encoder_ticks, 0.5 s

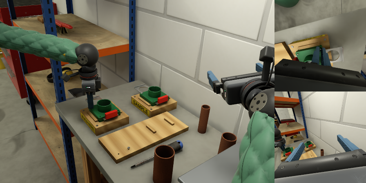R joints 28 30 -11 107 77 -46 140, 874 -220 347, 68 73 -7, 73 -65 20, 110. L joints 69 52 -86 103 -106 81 -162, 749 279 69, 0 0 -100, 56 83 0, 8. Torso joints 707. Base. Camera 306 -479 599, 59 65 -48, 74 -67 2
2368,2391,1925,3266,2920,1521,3637,110,2834,2638,1075,3224,846,2970,208,8,707,0,0,2048

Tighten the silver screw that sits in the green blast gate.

2368,2391,1926,3267,2920,1521,3637,110,2828,2638,1081,3224,844,2973,276,14,707,0,0,2048
